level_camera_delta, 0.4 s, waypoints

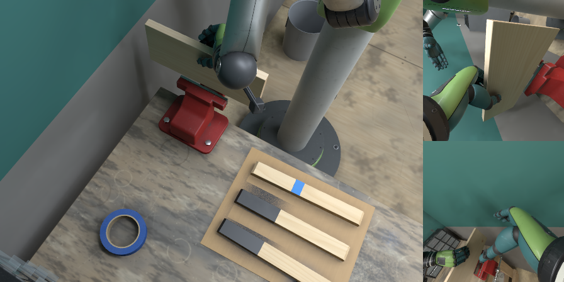R 120 577 831, -44 39 -81, -89 -4 46, 96, tips 15 -12 123, 21 106 124, 4 106 125, -13 107 122, -28 104 102. L 14 752 563, -62 70 35, -58 -10 -81, 13, tips 17 -31 124, 22 -60 126, 3 -58 125, -12 -55 122, -27 -55 110. Camera 1012, 3 91 42, 100 -4 0

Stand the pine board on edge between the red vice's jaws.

R500500500 L512507517500500499487t499472489i498518493m501506497r500505498l500499500
